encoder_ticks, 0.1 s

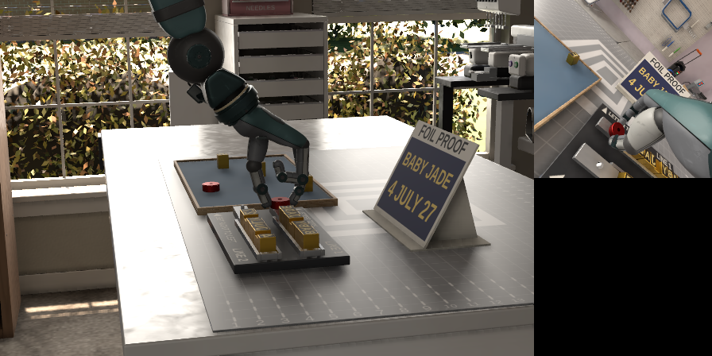R joints 90 74 86 -18 0, 78 -604 48, 0 0 -100, 0 -100 0, 12, tips 15 28 125, 15 65 125, 7 44 70. Torso joints 969. Base. Camera -1124 -363 348, 96 -18 -22, -19 -98 -2
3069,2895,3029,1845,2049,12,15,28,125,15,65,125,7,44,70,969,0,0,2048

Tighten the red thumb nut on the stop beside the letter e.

3069,2894,3029,1846,2050,18,16,24,125,14,70,125,7,44,70,969,0,0,2048
